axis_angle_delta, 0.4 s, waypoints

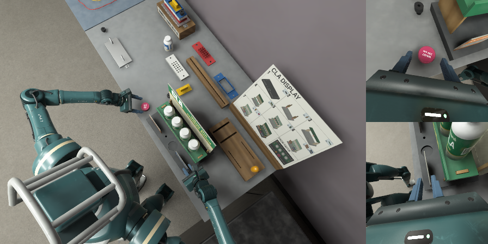R 324 -180 943, 20 61 -76, 95 -31 0, 22. L 458 248 867, 45 -50 -74, -73 -68 1, 72. Base. Camera 259 -211 2005, 22 17 -96, 59 -81 -1

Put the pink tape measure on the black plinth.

right position: 0.0 0.0 0.0
left position: 1.3 -1.5 -2.2; rotation: 0.62 -0.78 -0.07 0.5
base: 0.0 0.0 0.0
